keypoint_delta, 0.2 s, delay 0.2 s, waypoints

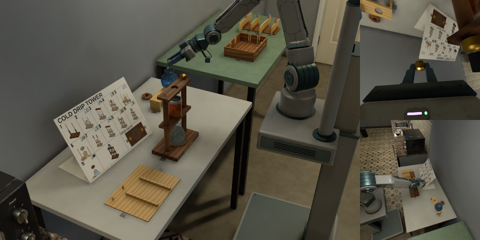R -53 822 1666, -83 56 -1, 1 0 -100, 27. Base. Camera 1167, -1 56 83, 100 1 0

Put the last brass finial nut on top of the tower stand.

R477476406503508483509508493 B500500500
